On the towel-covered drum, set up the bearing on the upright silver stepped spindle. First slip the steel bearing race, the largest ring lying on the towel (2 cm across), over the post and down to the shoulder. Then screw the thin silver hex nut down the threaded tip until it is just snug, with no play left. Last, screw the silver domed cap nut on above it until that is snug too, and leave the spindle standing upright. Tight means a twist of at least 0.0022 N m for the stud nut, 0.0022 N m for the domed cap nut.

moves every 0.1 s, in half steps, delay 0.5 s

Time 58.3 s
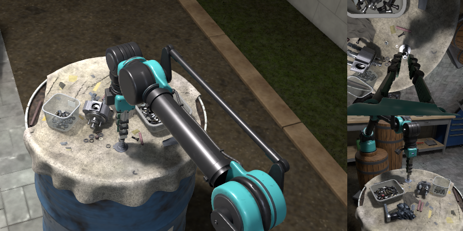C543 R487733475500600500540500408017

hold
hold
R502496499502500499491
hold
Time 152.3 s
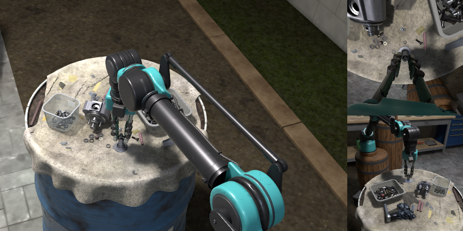C543 R487739475500600499598500482018

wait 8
R502496499
hold
R501498497
hold
R501496497
hold
hold
R501496497500500500494
hold
hold
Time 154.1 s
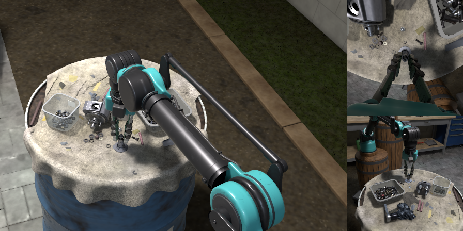C543 R487739475500600499598500482018

hold
hold
hold
hold
hold
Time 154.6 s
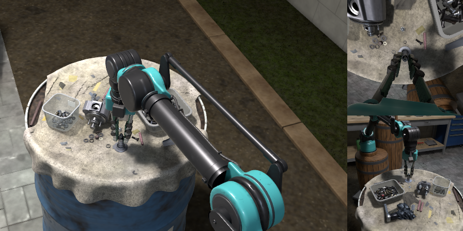C543 R487739475500600499598500482018

R502496499500500500508
hold
hold
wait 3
R501496497502500499504
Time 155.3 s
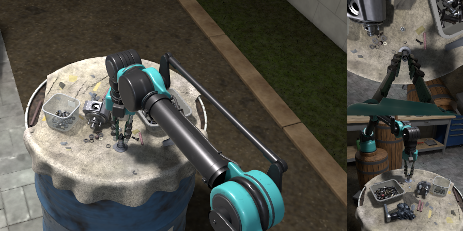C543 R487739475500600499598500482018

hold
hold
hold
hold
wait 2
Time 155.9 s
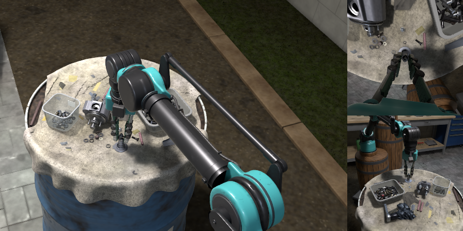C543 R487739475500600500598500482018

hold
R501496497501500502508
hold
hold
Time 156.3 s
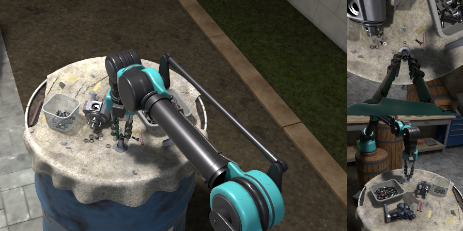C543 R487739475500600500598500482018

hold
hold
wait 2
R501496497500500500504
hold
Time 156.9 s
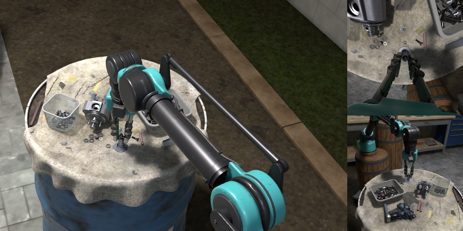C543 R487739475500600500598500482018

hold
hold
hold
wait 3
R501498497500500500510
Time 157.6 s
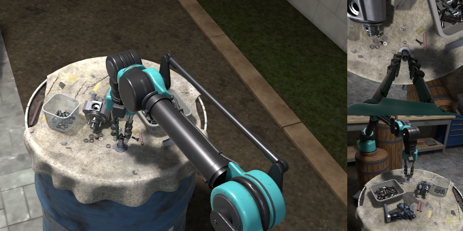C543 R487739475500600500598500482018

hold
hold
hold
hold
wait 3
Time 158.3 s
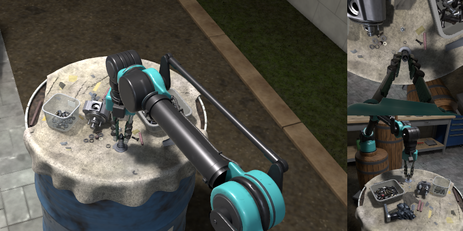C543 R487739475500600500598500482021

R501486497
R501480497
R501478497
R501480497
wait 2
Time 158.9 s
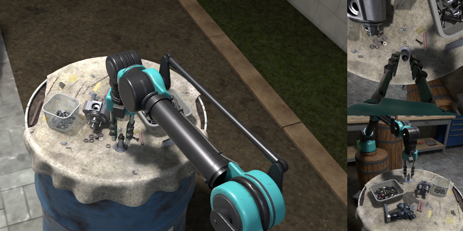C543 R487739475500600500598500482028

R501496497502500499480
hold
hold
hold
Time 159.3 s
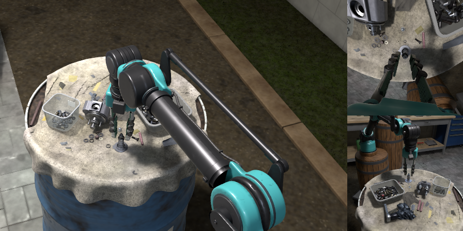C543 R487735475500600500598500482028

hold
hold
R502496499500506500500
R502498499500544500500
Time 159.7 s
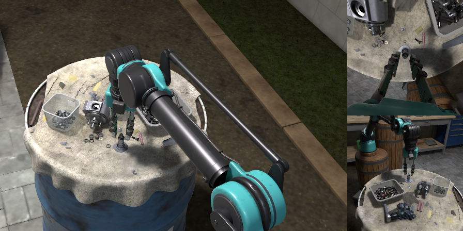C543 R487735474500600500598500482027

R501500497500586500500
R501498497501606502500
R499498498501610502500
R501498497500610500500
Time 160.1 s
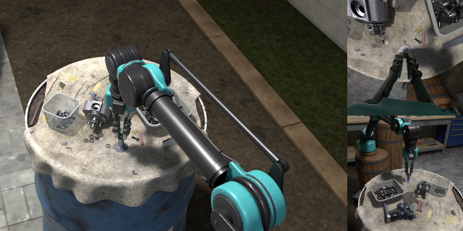C543 R487735474500600500598500482010

R501498497500610500500
R501498497500610500500
R501498497500610500500
R502498499500610500500
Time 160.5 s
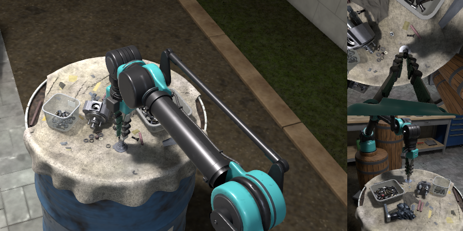C543 R487735475500600501569500427010

R502498499501602502500
R501498497501564502500
hold
hold
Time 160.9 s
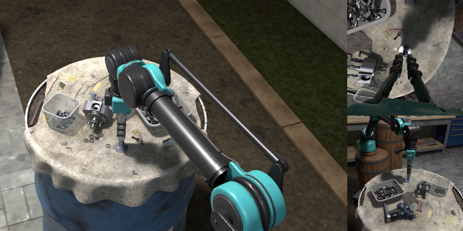C543 R487735475500600500493500400010

R501498497500500500500
hold
hold
R502496499
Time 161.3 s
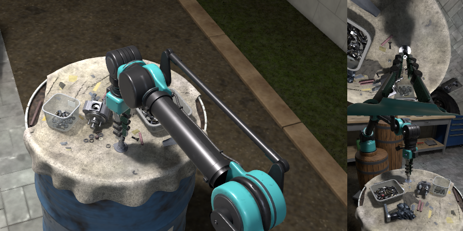C543 R487735475500600500439500421010

R502494499500498500517
hold
hold
hold
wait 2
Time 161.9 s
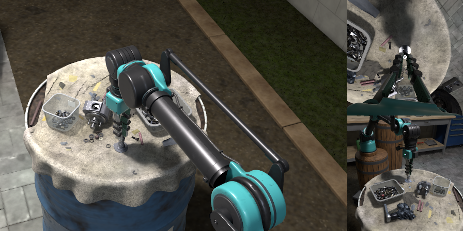C543 R487735475500600500438500422010

hold
hold
R501496497500494500500
R501496497500462500500
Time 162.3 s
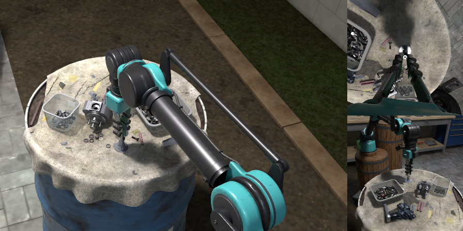C543 R487735475500600500439500421015

R501496497500426500500
R501496497500410500500
R501496497500408500500
R501496497500408500500
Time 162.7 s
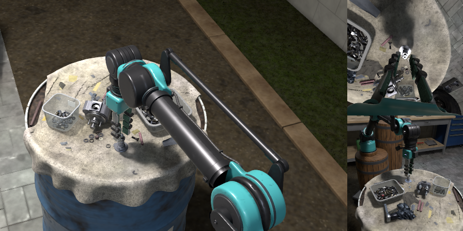C543 R487735475500600500439500421027

R501496497500408500500
R501496497500408500500
R501496497500406500500
R501496497502406499500
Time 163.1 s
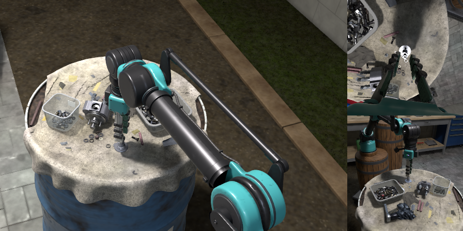C543 R487735475500600500480500402027

R501496497502408499500
R501496497500408500500
R502496499500414500500
R502496499500446500500
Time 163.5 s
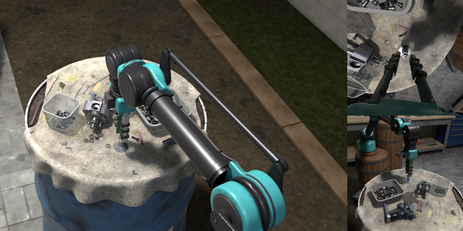C543 R487735475500600500547500412027

hold
hold
hold
R504492509506506504500
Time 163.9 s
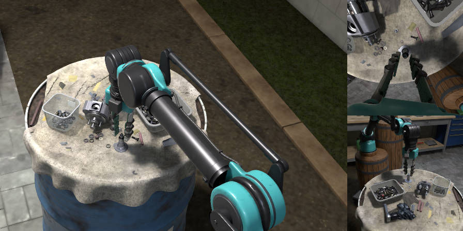C543 R487735474500600500593500463027

R504490526512512508500
R503496540515520511500
R497508546513526512493
R490520547511530511500
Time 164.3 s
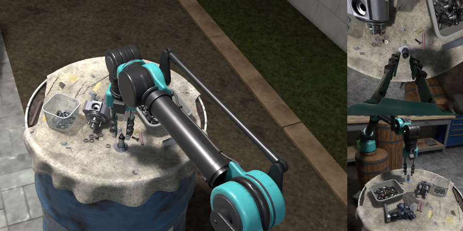C543 R487735475500600500599500486027

R488528546508532510500
R490528534496526501500
R494522522484518493500
R496516512483512490500
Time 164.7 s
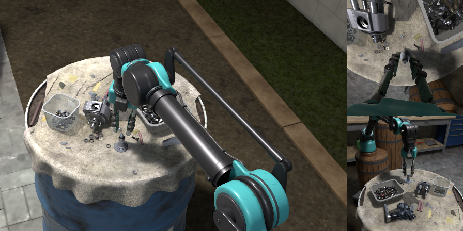C543 R487735480496600507597506478027

R501510504488506492500
hold
hold
R501496497500500500500
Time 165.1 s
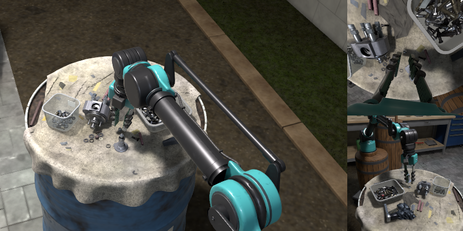C543 R485740490493599511590511458020

hold
hold
R501502497
R501510497497500499500
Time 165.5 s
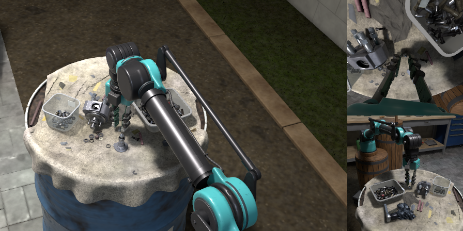C543 R485743492499600503588502452020

R500510500
R500508500497500499500
R501504497
R501502497
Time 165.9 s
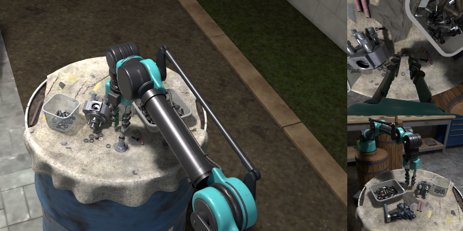C543 R484743492499600502588502452020

hold
hold
R501496497500500500490
R501496497500500500490
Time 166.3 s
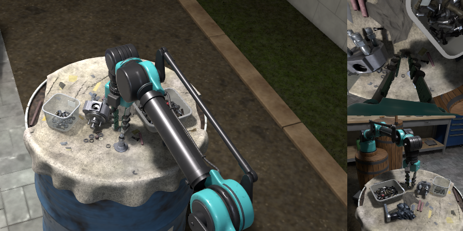C543 R484746492500600501588501452020

R501496497500500500490
hold
hold
R501496497500500500497
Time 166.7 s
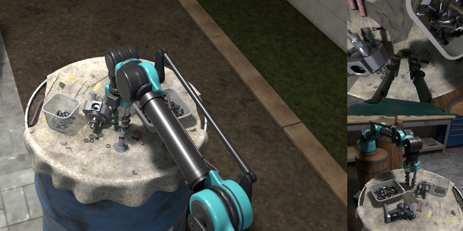C543 R484747492500600500588500452020

hold
hold
hold
hold
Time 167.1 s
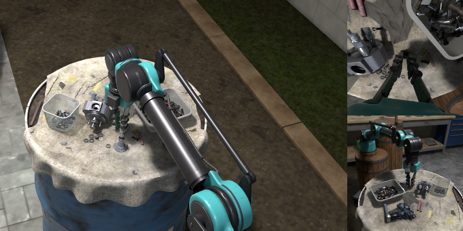C543 R484747492500600500588500452011

R502484495505494502500
R503470492513486506500
R504458488516480509500
R506452483518474508500
R506450476512468504500
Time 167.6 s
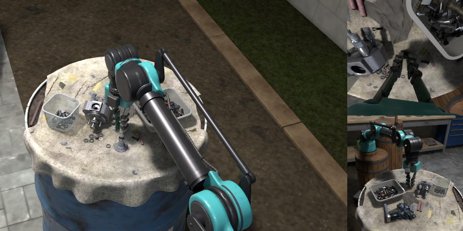C543 R484747492500600500588500452010

R504452473506464498500
R504458473502462495500
R505462468500462496500
R506470465495464493500
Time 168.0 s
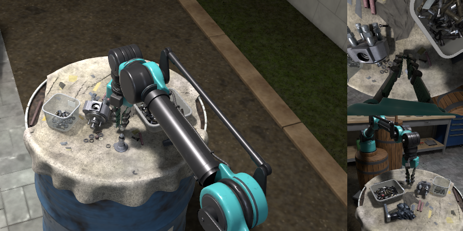C543 R485741490495600509592508463010

R505478464493466492500
R505488464490466491500
R506494465488470492500
R504496473491478493500
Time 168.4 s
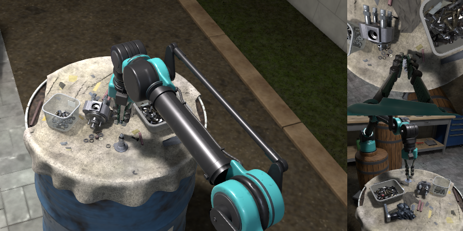C543 R486732485494599511599508489010

R503496481494486496500
R503496490497492497500
hold
hold
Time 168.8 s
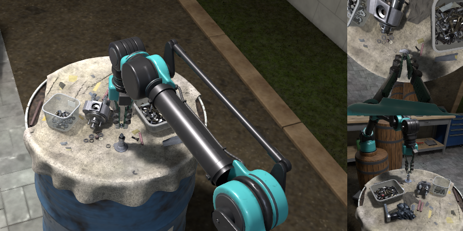C543 R487729478497600504599502515010

hold
hold
R501500497
R501502497
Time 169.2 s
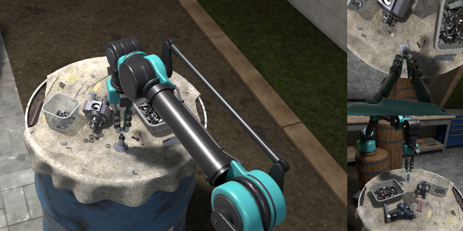C543 R487729475500600500597500524010

R501504497
R501504497
R501504497
R501502497
R501500497
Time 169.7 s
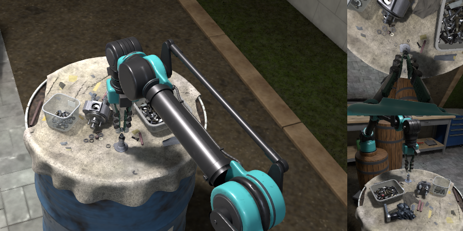C543 R487729475500600500597500524010

R501500497
R501500497
R501500497
hold
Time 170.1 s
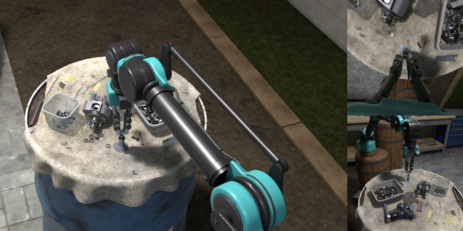C543 R487731475500600500597500524010

R502500499
hold
R501500497
R501500497
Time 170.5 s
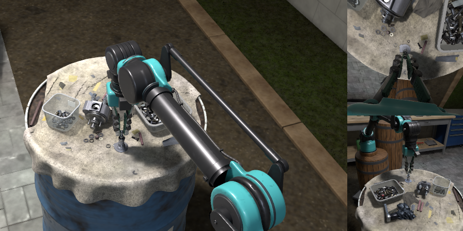C543 R487732475500600500597500524010

R501500497
R501502497
R501496497
hold
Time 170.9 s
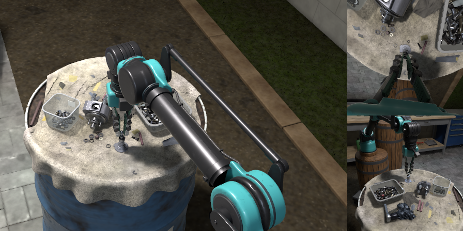C543 R487732475500600500597500524010

hold
hold
hold
hold
R501498497500508500500
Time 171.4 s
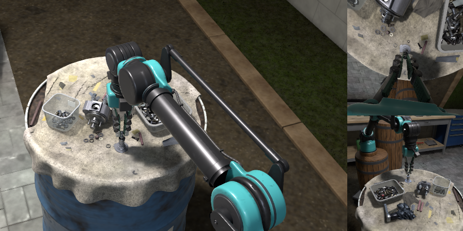C543 R487732475500600500597500524010

R501498497501544502500
R501498497501584502500
R501498497500604500500
R501498497500608500500
R501498497500608500500
R502498499500608500500
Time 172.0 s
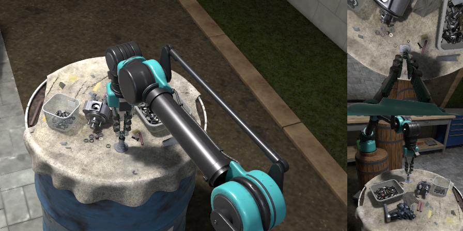C543 R487732474500600500598500518010

R500498500500608500500
R501498497500608500500
R501498497500606500500
R501498497501606502500
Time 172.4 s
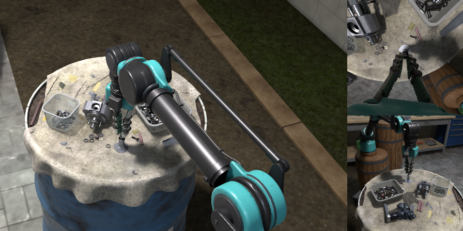C543 R487732474500600500583500445010

R501498497501608502500
R501498497500608500500
R499498498500608500500
R499498498500608500500
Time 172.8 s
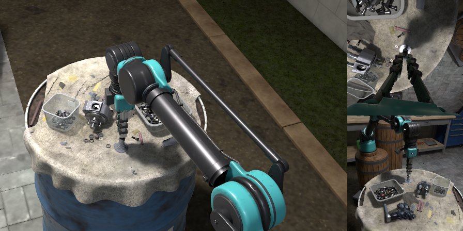C543 R487732475500600500517500402010

R502498499501608502500
R502498499501606502500
R501498497499606503500
R501498497498608501500
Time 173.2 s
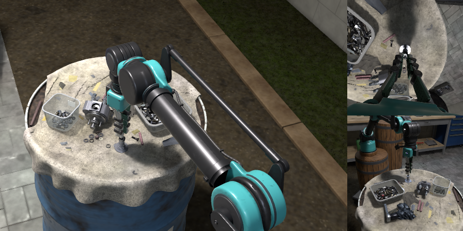C543 R487733475500600500441500419010

R501498497500608500500
R501498497500608500500
R501498497500608500500
R501498497500608500500
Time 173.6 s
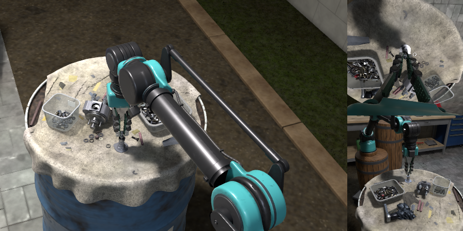C543 R487733475500600500401500487010

R501498497501606502500
R501498497501606502500
R501498497500608500500
R501498497500608500500
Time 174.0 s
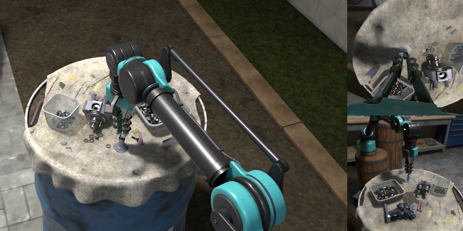C543 R487733475500600500422500563010

R501498497500608500500
R501498497500600500500
R501498497500562500500
R501498497501522502500
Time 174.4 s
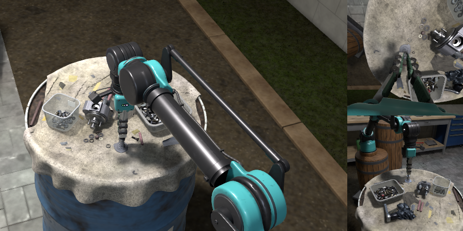C543 R487733475500600500491500600010

hold
hold
R499498498500498500507
hold
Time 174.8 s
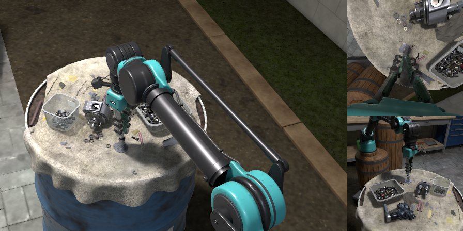C543 R487733475500600500561500579010

hold
hold
hold
hold
R503496497500492500500
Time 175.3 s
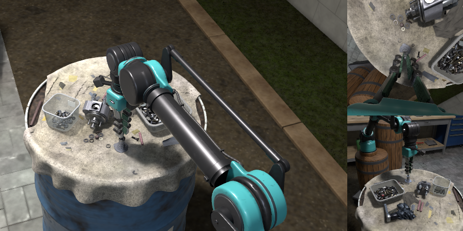C543 R487733475500600500565500576010

R503496497500456500500
R501494497500416500500
R502494499500396500500
R502496499500392500500
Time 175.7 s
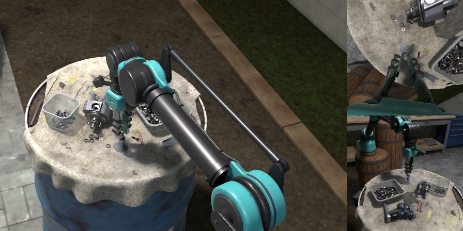C543 R487733475500600500564500577017

R501496497502392499500
R499494498502394499500
R501494497500394500500
R501496497500392500500
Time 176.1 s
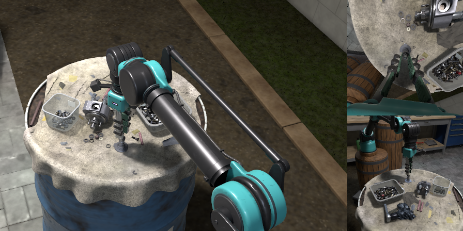C543 R487733474500600500537500593017

R501496497500392500500
R501494497500394500500
R501494497500394500500
R501496497500392500500
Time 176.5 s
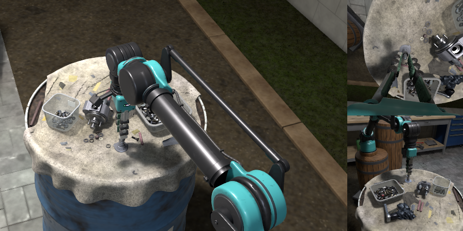C543 R487733475500600501458500591017

R501498497500392500500
R502496499502394499500
R502496499502394499500
R501496497500392500500
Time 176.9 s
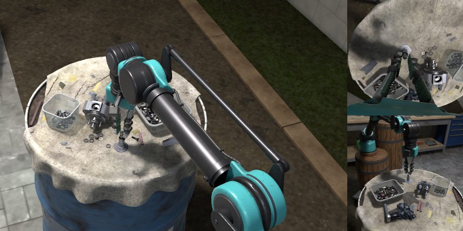C543 R487732475500600500406500533017

R501496497500392500500
R501496497500394500500
R501496497500394500500
R501496497502392499500
